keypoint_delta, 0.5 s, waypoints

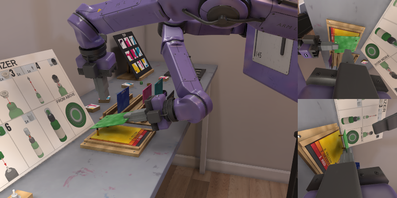R -63 330 810, -91 27 31, -26 -96 9, 1. L -130 245 777, 10 96 28, -95 0 32, 0. Base. Camera 1273, 0 32 95, 100 1 0

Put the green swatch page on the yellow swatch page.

R500513500498496500500505499 L500500500500500501500500500 B500500500
